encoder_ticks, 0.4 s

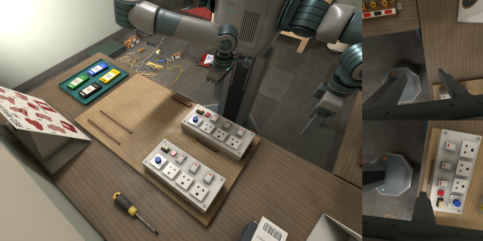R joints 99 6 -97 121 -86 80 25, 392 69 125, 1 0 -100, 100 0 1, 0. L joints 129 85 -120 139 99 -93 -37, 363 417 166, 0 0 -100, 100 0 0, 90. Torso joints 707. Base. Camera 950 320 727, -48 -39 -79, -60 80 -3
3180,2113,949,3427,1074,2962,2328,0,3517,3014,683,3625,3171,984,1629,90,707,0,0,2048

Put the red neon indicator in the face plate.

3185,2086,958,3496,1073,2956,2423,79,3517,3012,683,3624,3172,985,1630,90,706,0,0,2048
